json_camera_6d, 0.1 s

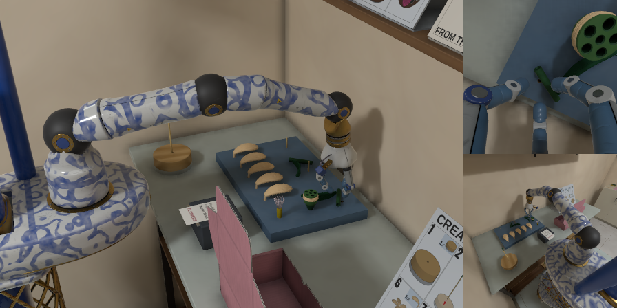R 290 91 1605, 13 82 56, -37 -48 79, 32, tips 0 -24 147, 21 12 147, -21 12 147. Base. Camera 958, -4 -87 -49
{"arm": {"position": [0.290, 0.091, 1.605], "rotation": [-0.919, 0.311, -0.243, -0.372, -0.479, 0.795], "gripper": 0.032, "thumb": [0.000, -0.024, 0.147], "index": [0.021, 0.012, 0.147], "middle": [-0.021, 0.012, 0.147]}, "base": [0.000, 0.000, 0.000]}

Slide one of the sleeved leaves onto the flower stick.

{"arm": {"position": [0.293, 0.105, 1.617], "rotation": [-0.930, 0.276, -0.241, -0.345, -0.439, 0.829], "gripper": 0.032, "thumb": [0.000, -0.024, 0.147], "index": [0.021, 0.012, 0.147], "middle": [-0.021, 0.012, 0.147]}, "base": [0.000, 0.000, 0.000]}
